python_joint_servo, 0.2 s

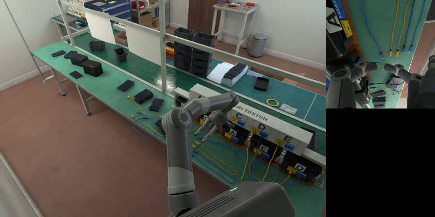R joints 39 61 -62 78 -86 -93 17, 305 -617 895, 22 3 -97, 12 99 6, 17, tips 0 -21 158, 30 125 157, 0 19 160, -30 125 157. Torso joints 704. Base. Camera -42 220 1868, 49 -55 -68, -76 -65 -3
arm.servo_j([0.684, 1.066, -1.085, 1.366, -1.495, -1.616, 0.302])
arm.gripper.move(0.017)
arm.move_thumb(0.000, -0.021, 0.158)
arm.move_index(0.030, 0.125, 0.157)
arm.move_middle(0.000, 0.019, 0.160)
arm.move_ring(-0.030, 0.125, 0.157)
torso.move(0.704)
base.move(0.000, 0.000, 0.000)

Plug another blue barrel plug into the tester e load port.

arm.servo_j([0.682, 1.130, -1.041, 1.333, -1.467, -1.574, 0.168])
arm.gripper.move(0.016)
arm.move_ring(-0.030, 0.124, 0.157)
